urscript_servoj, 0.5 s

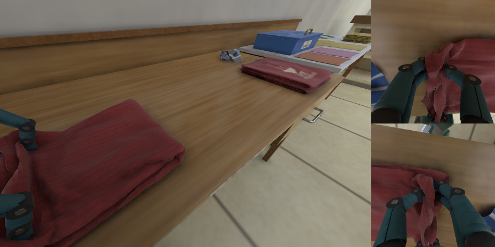R joints 96 -14 -86 78 -99 82 155, 202 223 838, 4 -6 -100, -73 68 -7, 0, tips 0 -18 144, 12 -2 145, -12 -1 145. L joints 49 87 -63 121 -100 65 -8, 343 347 840, 3 -6 -100, 58 -81 7, 4, tips 0 21 144, 12 -1 145, -12 0 145. Torso joints 487. Base. Head 0 42. Camera 192 0 1051, 74 0 -67, 0 -100 0
servoj([1.6688, -0.2526, -1.5093, 1.3643, -1.7246, 1.4286, 2.7086]) # right
rq_move(255) # right
set_thumb([0.000, -0.018, 0.144]) # right
set_index([0.012, -0.002, 0.145]) # right
set_middle([-0.012, -0.001, 0.145]) # right
servoj([0.8526, 1.5262, -1.1001, 2.1082, -1.7388, 1.1315, -0.1329]) # left
rq_move(247) # left
set_thumb([0.000, 0.021, 0.144]) # left
set_index([0.012, -0.001, 0.145]) # left
set_middle([-0.012, 0.000, 0.145]) # left
set_torso([0.487])
set_base([0.000, 0.000, 0.0000])
set_head([-0.0005, 0.7335])

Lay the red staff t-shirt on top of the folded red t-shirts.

servoj([1.6680, -0.2531, -1.5095, 1.3630, -1.7239, 1.4286, 2.7079]) # right
rq_move(161) # right
set_thumb([0.000, -0.036, 0.146]) # right
set_index([0.012, 0.031, 0.146]) # right
set_middle([-0.012, 0.032, 0.147]) # right
rq_move(255) # left
set_thumb([0.000, -0.004, 0.133]) # left
set_index([0.012, 0.017, 0.135]) # left
set_middle([-0.012, 0.018, 0.135]) # left
